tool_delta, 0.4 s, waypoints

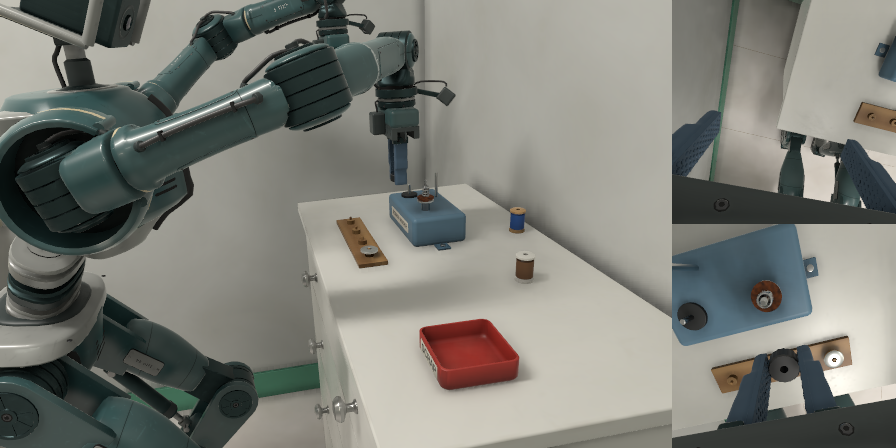R 94 245 879, 0 100 -1, 14 -1 -99, 25. L -6 126 1180, 0 100 0, 19 0 -98, 110. Base. Camera 371, -2 35 94, 100 7 0

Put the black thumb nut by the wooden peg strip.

R435505565501500500475 L500500500 B500500500
